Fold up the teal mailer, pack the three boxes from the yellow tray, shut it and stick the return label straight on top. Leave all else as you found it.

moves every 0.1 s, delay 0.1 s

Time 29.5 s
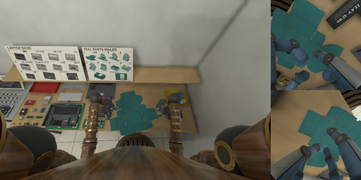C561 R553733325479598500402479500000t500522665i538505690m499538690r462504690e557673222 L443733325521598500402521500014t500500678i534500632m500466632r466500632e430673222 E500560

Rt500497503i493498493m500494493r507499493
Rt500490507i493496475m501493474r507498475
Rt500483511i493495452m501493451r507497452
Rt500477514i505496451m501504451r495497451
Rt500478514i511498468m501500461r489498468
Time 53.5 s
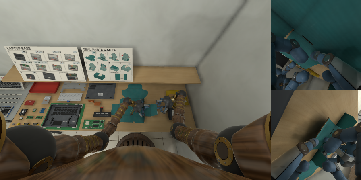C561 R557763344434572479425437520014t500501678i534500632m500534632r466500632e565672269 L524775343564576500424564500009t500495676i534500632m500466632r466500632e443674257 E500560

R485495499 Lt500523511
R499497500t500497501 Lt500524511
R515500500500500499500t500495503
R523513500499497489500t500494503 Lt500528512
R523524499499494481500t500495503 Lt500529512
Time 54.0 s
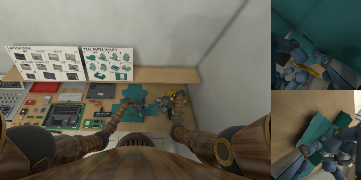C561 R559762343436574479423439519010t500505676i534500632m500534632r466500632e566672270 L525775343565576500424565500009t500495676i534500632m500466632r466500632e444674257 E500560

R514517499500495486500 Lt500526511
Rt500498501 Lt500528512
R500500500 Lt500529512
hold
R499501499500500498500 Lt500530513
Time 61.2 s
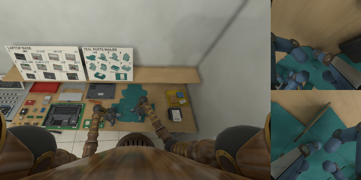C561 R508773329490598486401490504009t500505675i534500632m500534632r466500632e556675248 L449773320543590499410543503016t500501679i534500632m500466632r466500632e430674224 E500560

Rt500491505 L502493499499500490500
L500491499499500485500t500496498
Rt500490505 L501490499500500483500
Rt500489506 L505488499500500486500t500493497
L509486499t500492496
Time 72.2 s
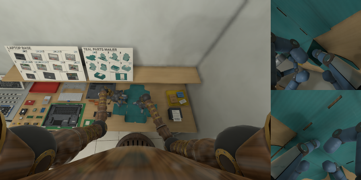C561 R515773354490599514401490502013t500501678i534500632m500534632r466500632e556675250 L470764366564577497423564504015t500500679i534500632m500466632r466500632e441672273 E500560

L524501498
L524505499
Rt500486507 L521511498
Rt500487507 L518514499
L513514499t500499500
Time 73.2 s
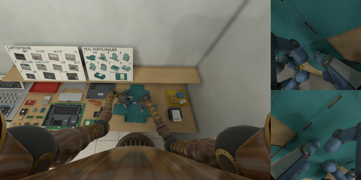C561 R515773354490598514401490502013t500501678i534500632m500534632r466500632e556675250 L485772366564577497424564504012t500497677i534500632m500466632r466500632e444671275 E500560

Rt500482508 L491487500t500504502
R501507498t500483508 L481476501
R501499498 L470479500
R500492498500501500500t500482508 L463487499500500500500
R495493497500500502500t500484506 L465494494500500501500t500499500
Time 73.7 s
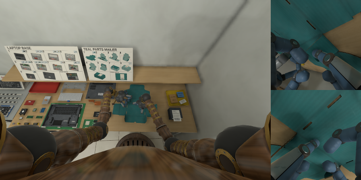C561 R514771353490599514401489503025t500489684i534500632m500534632r466500632e556675249 L473764366564577498423564504016t500501679i534500632m500466632r466500632e441672271 E500560

R487496495500499505500t500492503 L472499486500500504500
R476498492498499510500t500503499 L475501481500500507500
R466500489497499515500t500509497 L475501480500500508500
R458500488497499518500t500512495 L469503478500500510500
R453500488497499520500t500513494 L463505477500500513500
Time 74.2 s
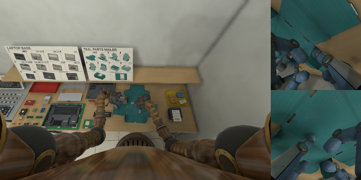C561 R501770350473596510404473502026t500488684i534500632m500534632r466500632e556675248 L458764357555583498417555504014t500500679i534500632m500466632r466500632e437674259 E500560

R451499487497499521500 L460505476501500514500
R452500487497498521500t500505497 L459505475501501515500
R457500488497498520500t500502499 L463504478500501515500
R464499489497499517500 L470503483500500512500
R479499494499500510500 L483502490500500507500
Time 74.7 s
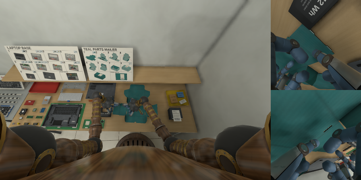C561 R475770343441581504419441503015t500499679i534500632m500534632r466500632e555675251 L436767345532595499405532505014t500500679i534500632m500466632r466500632e435675246 E500560

R494499498500500504500 L495501497500500503500
L501500500
hold
R500499499
hold
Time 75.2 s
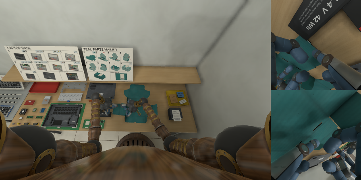C561 R471770342436577503423436504015t500500679i534500632m500534632r466500632e555675251 L433768344528596499404528504014t500500679i534500632m500466632r466500632e435675245 E500560

hold
R499499499
hold
hold
hold
R501504500 L501507500
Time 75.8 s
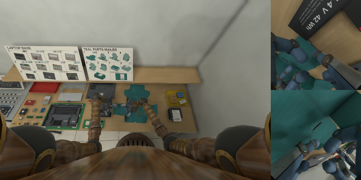C561 R471769342436577503423436504015t500500679i534500632m500534632r466500632e555675252 L433768344528596499404528504014t500500679i534500632m500466632r466500632e435675245 E500560

R502509500 L501514501
R502511500 L501514501500501500500
R501510500500501500500 L501511500
R501509499 L501506499
R500508498 Lt500502501
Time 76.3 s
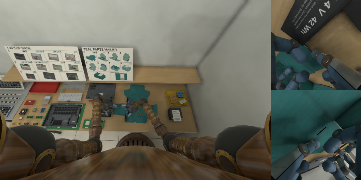C561 R472775343436577504423436504009t500506676i534500632m500534632r466500632e554675254 L433774345528596499404528505011t500497677i534500632m500466632r466500632e435675248 E500560

Rt500495503 L502502499500500495500t500502501
L503502499499500489500
Rt500492505 L504502499499500488500t500503501
L506500499500500490500t500504501
Rt500488506 L506497498500500493500t500505502
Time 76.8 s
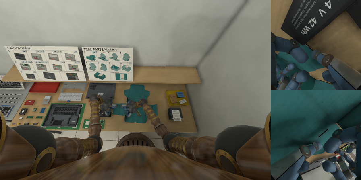C561 R472775343436577504423436504007t500507675i534500632m500534632r466500632e555675255 L435774345542591498410542505013t500499678i534500632m500466632r466500632e435675252 E500560

R500502498t500486507 L505494498500500494500
L503492498499500491500
Rt500486508 L502491499499500486500t500501500
Rt500484508 L502491499499500484500t500499500
Rt500484508 L504490500499500484500
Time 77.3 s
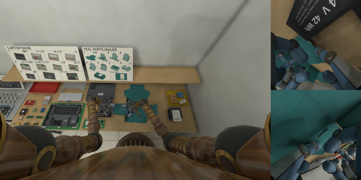C561 R472775343436577504423436504008t500506676i534500632m500534632r466500632e554675255 L436770344559580497420560504024t500509683i534500632m500466632r466500632e434674258 E500560

Rt500485507 L508488499499500489500t500495498
Rt500482509 L512486499t500491496
Rt500483509 L516487498t500490495
L518489497t500488494
Rt500482509 L518492498t500488493
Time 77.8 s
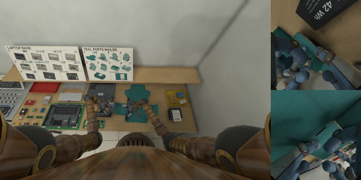C561 R472775343436577504423436504010t500504676i534500632m500534632r466500632e555675255 L441762344566575497425566504015t500501679i534500632m500466632r466500632e434675257 E500560

Rt500480509 L515494498t500490494
Rt500479510 L501496499t500495497
Rt500481510 L485499500500500501500t500498500
L476512501501500511500t500504503
Rt500478510 L477525500501500520500t500506504
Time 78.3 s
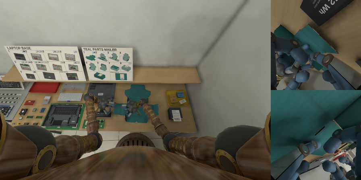C561 R472775343436577504424436504010t500504677i534500632m500534632r466500632e554675254 L437763344561579497421561504009t500494676i534500632m500466632r466500632e434675256 E500560

Rt500479510 L487518500501500515500
Rt500477510 L496505500
Rt500476511
Rt500475511 Lt500501500
L501501499500500502500
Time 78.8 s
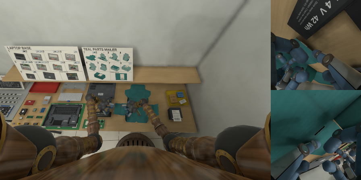C561 R472774343436576504424436504012t500503677i534500632m500534632r466500632e554675255 L433768345550587498413550504014t500500679i534500632m500466632r466500632e434675255 E500560

Rt500474511 L505509499500500507500
L510516499501500512500
Rt500473511 L512512498501500509500
L510503498500499502500
Rt500473511 L505498499500500493500
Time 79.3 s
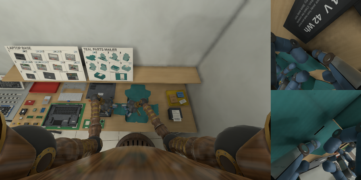C561 R471774343436576504424435504012t500502677i534500632m500534632r466500632e554675255 L437773345540592498408540504015t500500679i534500632m500466632r466500632e435675251 E500560

Rt500473511 L501496500500500485500
L502492500499500479500
Rt500475511 L505489499499500478500
Rt500473512 L510487499499500485500t500499500
L516486499
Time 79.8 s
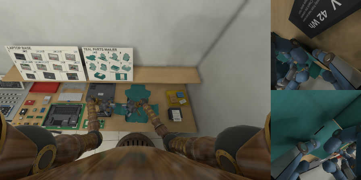C561 R472774343436577504424436504013t500502677i534500632m500534632r466500632e555675254 L442768344567574497426567503016t500501679i534500632m500466632r466500632e434674260 E500560

Rt500475511 L520486499500500498500
Rt500473511 L522489498500500496500t500498499
Rt500472511 L523492498500500492500
L523495498499500488500t500498499
Rt500474511 L524500499499500487500t500498499
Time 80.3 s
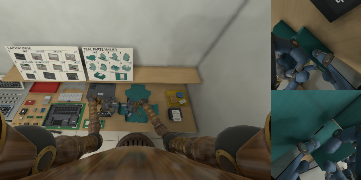C561 R472774343436576504424436504013t500501677i534500632m500534632r466500632e554675255 L454763344576565497435576503015t500501679i534500632m500466632r466500632e435675257 E500560

Rt500473512 L522503499500500488500
L514501499500500492500
Rt500473512m500501501 L506498499500500499500t500498499
Rm500502501 L492483499500500507500m500497504
Rt500472511 L481467500501500514500m500496504
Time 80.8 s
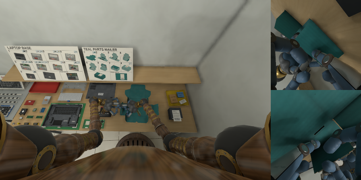C561 R472774343434575504425434504012t500502678i534500632m500534632r466500632e555675254 L456760343580560497440580503012t500499678i534500632m500467631r466500632e435674258 E500560

L481464498501500516500t500500499m500499502
R499506497 L488469495500500514500t500501500m499500500
R497497495t500474511 L501480483500501509500m500500499e494501470
R496486493t500472512m500499500 L513490470501501505500m500500499
R501482493500500498500t500480508 L524495456500500503500t500501501
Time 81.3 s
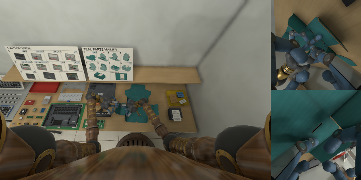C561 R471770342436577504424436504027t500488684i534500632m500535632r466500632e555675251 L453747336565576497424565504014t500499678i534500632m500465632r466500632e433675238 E500560

R509483494500500496500 L529497448
R518484496501500493500t500496501 L527503448498500495500
R524484498501500491500t500516495 L521511452495500489500
R528486500501500489500t500522492 L516518459493499486500
R530489500501499488500t500520492 L515523466492499486500
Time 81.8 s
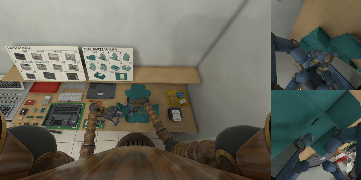C561 R483761341449586506414449503021t500493682i534500632m500534632r466500632e557675245 L467752309575566492434575497015t500500679i534500632m500465632r466500632e428672218 E500560

R529492500501499489500 L516526476494498489500
R525495499501500490500t500504498 L518527484496497494500
R516497498501500493500 L517526490497496498500
L514523494498496499500
L508514497
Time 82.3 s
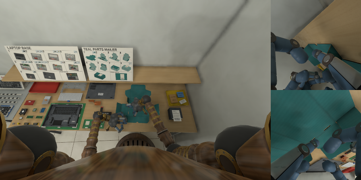C561 R492760341460591507409459502014t500500679i534500632m500534632r466500632e557675241 L476765302581558492442580488015t500500679i534500632m500465632r466500632e429672218 E500560

hold
L500500500
hold
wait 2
R501500499
R502500500
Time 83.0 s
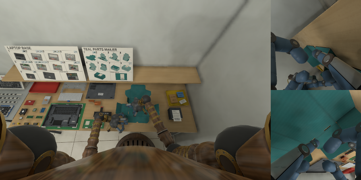C561 R492760341460591507409460502014t500500679i534500632m500534632r466500632e557675241 L476766303581558493441580488015t500500679i534500632m500465632r466500632e430672218 E500560

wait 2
R500500499
hold
Rt500501499i499500503m500499503r501500503
Rt500508495i497501521m500497521r503501521
Rt500514492i492503543m499492543r508502543
Rt500525484i497505549m499497549r503503549
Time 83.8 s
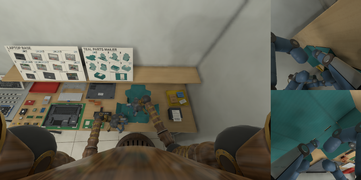C561 R492760341460591507409460502008t500505676i533500645m500533645r467500645e557675241 L476766303581558493441580488015t500500679i534500632m500465632r466500632e430672218 E500560

Rt500519487i499504534m499506536r501503534
Rm500500515
Rt500507494i496501502m500496503r504501502
Ri497501500m500494499r503500500
Rt500503497i500501501m500496499r500500501
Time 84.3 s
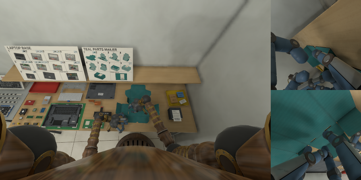C561 R492760341460591507409460502000t500527661i531505689m499535690r469504689e557675241 L476766303581558493441580488015t500500679i534500632m500465632r466500632e430672218 E500560

R502503498t500503497i501500501r499500501 L501501499
R503510498500499500500 L502503499
R505517498t500502498 L502505499500499500500
R506519498500499500500 L502507499
R505518497 L502506499500499500500
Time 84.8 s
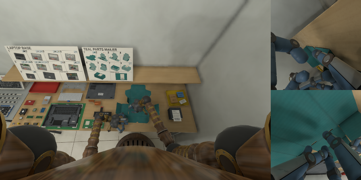C561 R494766341460591506408460501000t500527661i532505690m499536690r468504690e557675242 L476768303581558493441580488015t500500679i534500632m500465632r466500632e430673219 E500560

R504516498t500501499 L501504499
R503513498 L501503500
R502510499 L501501502
R501511499t500501499m500497499 L501500505
L500500508
